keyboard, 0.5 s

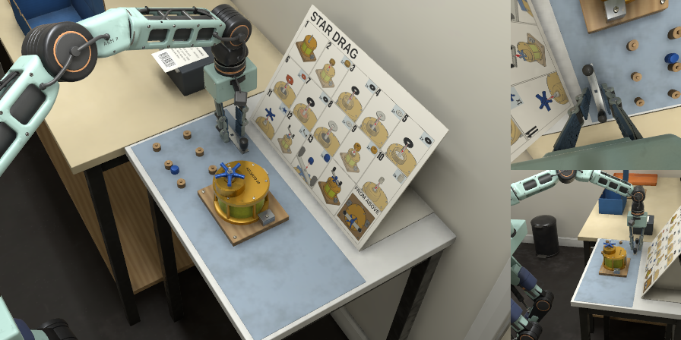R -40 1053 1018, 1 100 0, -86 0 -51, 27. Base. Camera 1857, 1 76 65, 100 -1 0

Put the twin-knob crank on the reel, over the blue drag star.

> r2 x15
